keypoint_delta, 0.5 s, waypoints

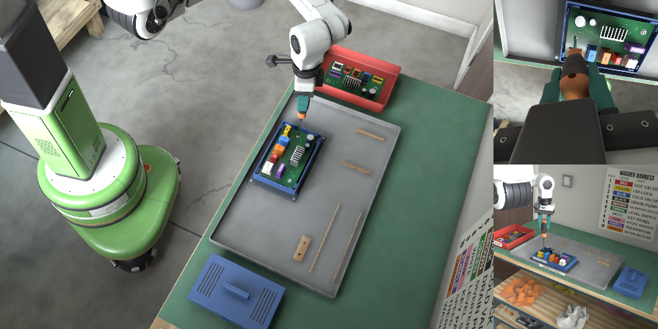R 144 987 779, 3 100 0, -10 0 -100, 31. Base. Camera 1187, -1 86 51, 100 1 0

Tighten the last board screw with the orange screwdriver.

R503503506506501452480501538 B500500500
